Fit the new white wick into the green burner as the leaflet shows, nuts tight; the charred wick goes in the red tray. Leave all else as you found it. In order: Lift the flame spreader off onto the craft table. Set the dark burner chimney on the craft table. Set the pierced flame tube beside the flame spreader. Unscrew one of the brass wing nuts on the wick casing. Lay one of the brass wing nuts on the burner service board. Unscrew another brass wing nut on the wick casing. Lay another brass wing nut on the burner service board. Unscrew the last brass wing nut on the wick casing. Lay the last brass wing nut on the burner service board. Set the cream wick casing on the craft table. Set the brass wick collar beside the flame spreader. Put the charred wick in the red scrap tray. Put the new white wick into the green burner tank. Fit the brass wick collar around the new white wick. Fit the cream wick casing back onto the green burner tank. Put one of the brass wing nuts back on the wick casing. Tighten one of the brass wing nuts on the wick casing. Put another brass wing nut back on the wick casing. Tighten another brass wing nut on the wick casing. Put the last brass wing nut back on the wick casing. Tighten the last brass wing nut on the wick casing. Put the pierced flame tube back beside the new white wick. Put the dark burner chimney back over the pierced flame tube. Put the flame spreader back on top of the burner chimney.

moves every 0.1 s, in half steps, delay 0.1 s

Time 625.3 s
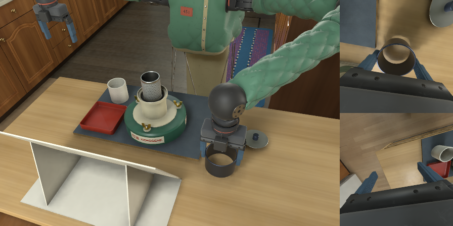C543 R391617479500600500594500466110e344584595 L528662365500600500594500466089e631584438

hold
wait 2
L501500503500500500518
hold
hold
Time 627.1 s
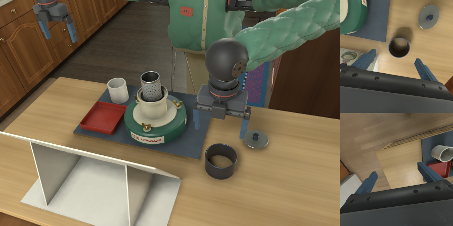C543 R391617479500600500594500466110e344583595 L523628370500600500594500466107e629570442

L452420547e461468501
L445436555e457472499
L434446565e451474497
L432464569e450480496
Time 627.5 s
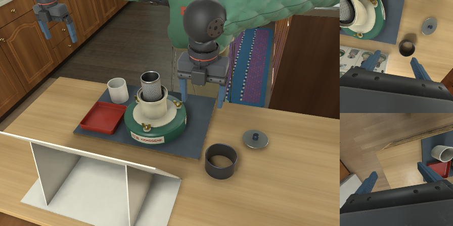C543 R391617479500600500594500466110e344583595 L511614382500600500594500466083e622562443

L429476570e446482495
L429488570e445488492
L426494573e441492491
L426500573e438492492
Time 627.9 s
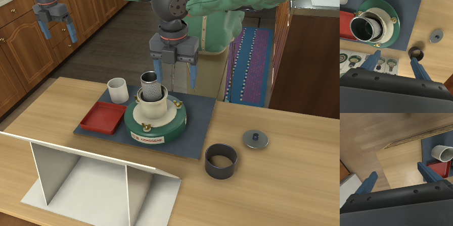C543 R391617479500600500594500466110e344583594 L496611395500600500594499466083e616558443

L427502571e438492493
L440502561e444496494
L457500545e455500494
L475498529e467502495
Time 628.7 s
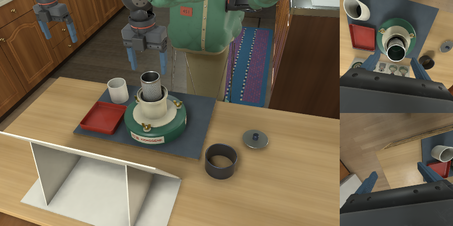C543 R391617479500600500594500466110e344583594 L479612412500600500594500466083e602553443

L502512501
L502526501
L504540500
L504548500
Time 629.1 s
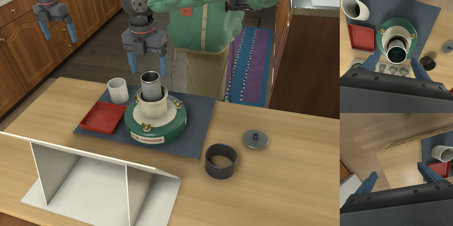C543 R391617479500600500594500466110e344583594 L479616412500600500594500466083e602555442

L504542502
L501528503e486516492
L503512503
hold
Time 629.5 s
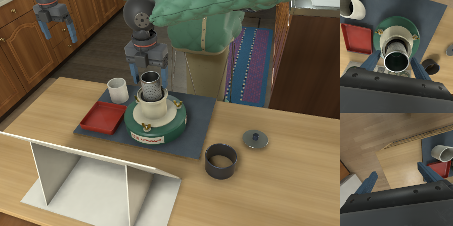C543 R391617479500600500594500466110e344583594 L479624411500600500594500466083e602558441

hold
L503496499
L503498499499502502460
L502498501499502502460
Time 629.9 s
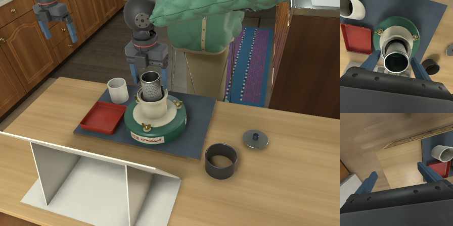C543 R391617479500600500594500466110e344583594 L479624411500600500594500466083e602558441

L504496502500500500460
L504496502500498500460
L501494503500500500490
L502474501500500500490
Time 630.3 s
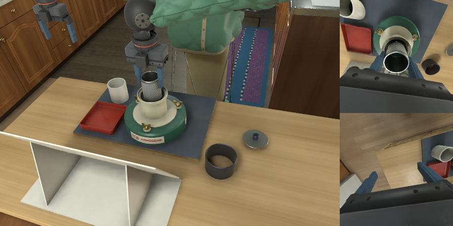C543 R391617479500600500594500466110e344583594 L479624411500600500594500466057e603559441

L504450500500500500490
L516436498
L533440494e511484509
L560466482e534498506
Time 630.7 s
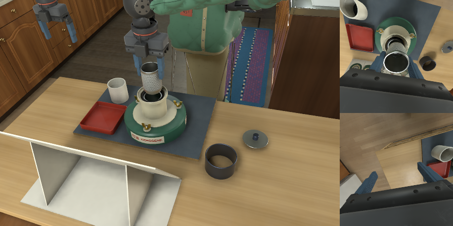C543 R391617479500600500594500466110e344583594 L482613411500600500594500466057e605555443

L585498473e558518501
L598518467e567528500
L598522467e566528502
L597524469e566532504
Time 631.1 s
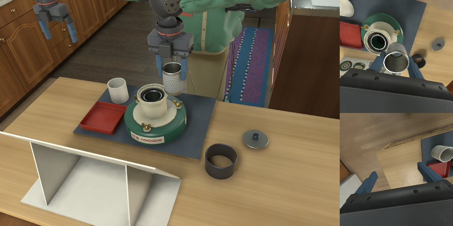C543 R391617479500600500594500466110e344583594 L501615403500600500594500466057e622558445

L597528471e565534505
L595538470e563538505
L588548472e555540503
L578564474e548544500
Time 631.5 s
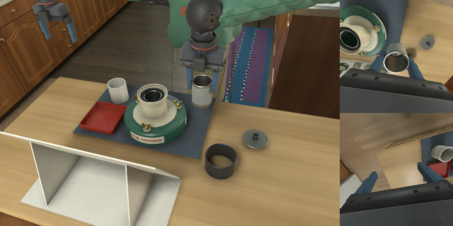C543 R391617479500600500594500466110e344583595 L519623398500600500594500466057e635563446

L568578478e540550497
L553588483e526548494
L537594489e515546491
L521586496e504542486
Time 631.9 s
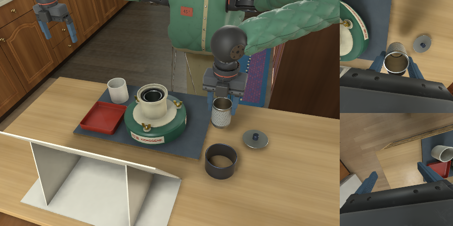C543 R391617479500600500594500466110e344584595 L533644393500600500594500466057e647575447

L512574498e495536485
L506550500e490524487
L504532502
L502510501
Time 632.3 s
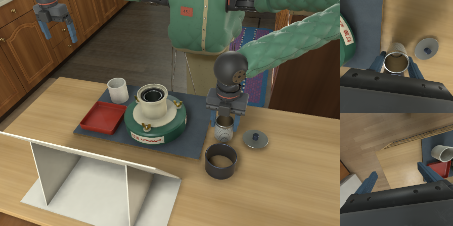C543 R391617479500600500594500466110e344583595 L534657392500600500594500466057e647580446

hold
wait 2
L501500503500500500518
hold
hold
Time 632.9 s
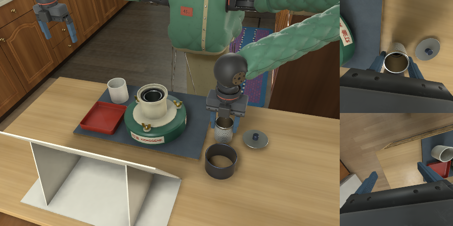C543 R391617479500600500594500466110e344583595 L534657392500600500594500466061e647580446

hold
hold
L504496502
L504482502
L502460501
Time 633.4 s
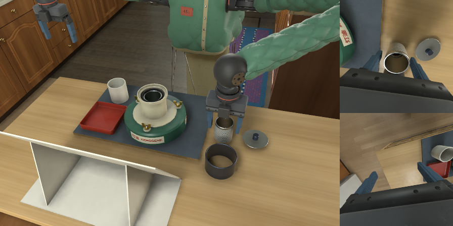C543 R391617479500600500594500466110e344583595 L534657392500600500594500466075e647580446

L497432501500496500500
L493406501500492500500e481464503
L473404502500474500460e462454497
L441416501500446500460e434452487
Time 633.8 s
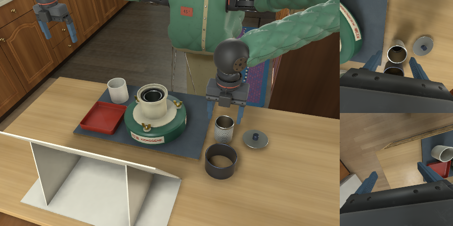C543 R391617479500600500594500466110e344583595 L532641392500600500596500471075e645572447

L413442501500424500460e410456477
L400468500500412500466e395462476
L396480500500406500500e388464477
L393484501499402502500e385468480
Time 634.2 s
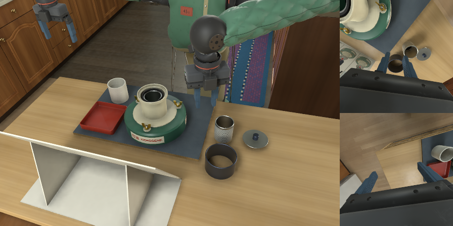C543 R391617479500600500594500466110e344584594 L513630392500600500595500530024e625562444

L396486500499400502500e382470486
L396486500499400502500e378472490
L398486501499404502500e379476495
L400486500499408502500e382480498
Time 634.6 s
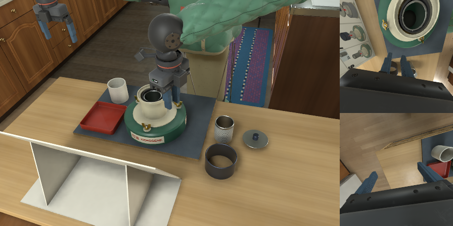C543 R391617479500600500594500466110e344583594 L489628392500600500549500587024e601553443

L419494501499426502500
L454510500499456502500
L485514500499478502500
L497506501
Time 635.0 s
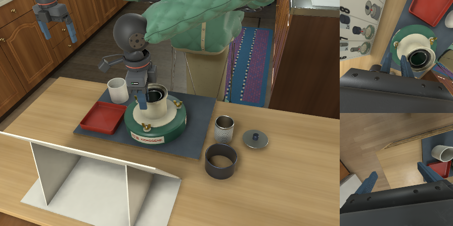C543 R391617479500600500594500466110e344583594 L474628392500600500506500600024e589551444

hold
hold
hold
hold
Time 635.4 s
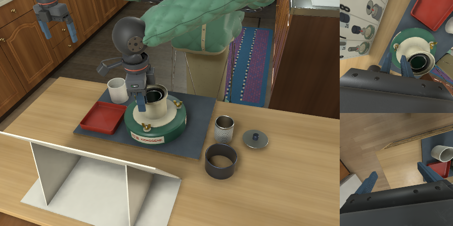C543 R391617479500600500594500466110e344583595 L473629392499600500503500600024e588551443

L504522500
L504550500500502500500
L504572502e478540480
L502580501500504500500e475542481
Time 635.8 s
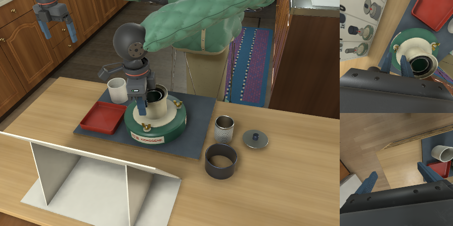C543 R391617479500600500594500466110e344583594 L473637391500600500504500600024e588555441

L501568503
L503550503500502500500
L504524502
L504506502
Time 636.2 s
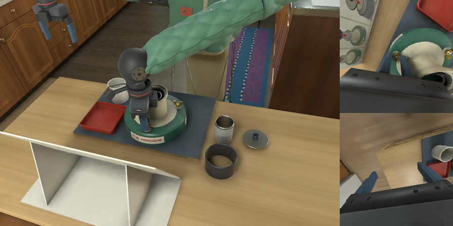C543 R391617479500600500594500466110e344583594 L473650392500600500506500600024e587560439

hold
hold
L502498501500500500476
hold
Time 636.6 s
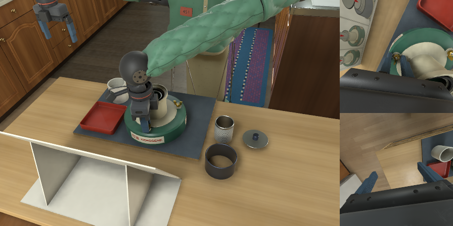C543 R391617479500600500594500466110e344583594 L473651392500600500506500600024e587560439

hold
hold
L502496501500494500500
L502496501500454500500
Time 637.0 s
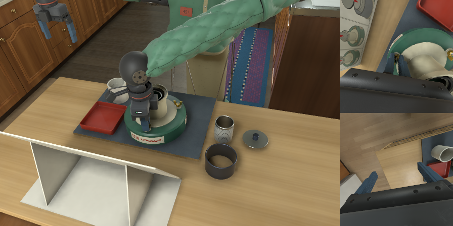C543 R391617479500600500594500466110e344583594 L473651392500600500505500600013e587560439

L502496501499412502500e470480509
L502496501497396501500
L504496502498390499500
L504496502500390500500e459476515
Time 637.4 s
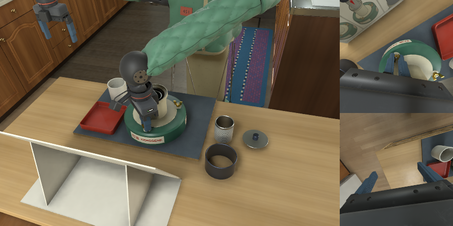C543 R391617479500600500594500466110e344583594 L473651392499600500444500583012e584555442

L504496502500390500500
L504496502500390500500
L502496501500392500500e450474520
L501496503500390500500
